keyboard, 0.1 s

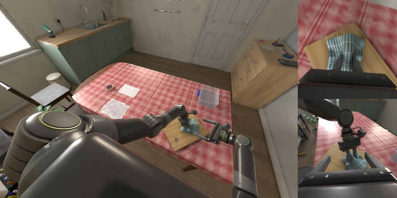R 337 613 284, -59 50 64, 66 -15 73, 110. L 316 742 364, 52 85 -12, -23 0 -97, 28. Camera 790, 0 76 65, 100 0 0

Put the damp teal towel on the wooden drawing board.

L> z40
